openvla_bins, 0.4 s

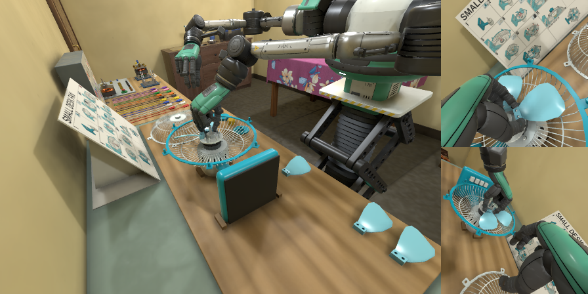R -92 -223 711, 4 94 34, -19 35 -92, 56, tips 16 11 125, 24 82 126, 6 82 125, -10 41 66, -21 39 60. L -36 -52 582, 7 79 61, 96 -23 18, 9, tips 15 -29 124, 15 -61 126, 6 -45 63, -10 -43 56, -22 -42 51. Base. Camera 1246, -9 -82 -57

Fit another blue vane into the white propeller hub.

128 128 128 128 128 128 148 128 128 128 128 128 128 128 128 128 128 128 128 128 128 128 125 128 126 125 93 105 0 128 128 128 128 128 128 128 128 128 128 128 128 128 128 128 128 128 128
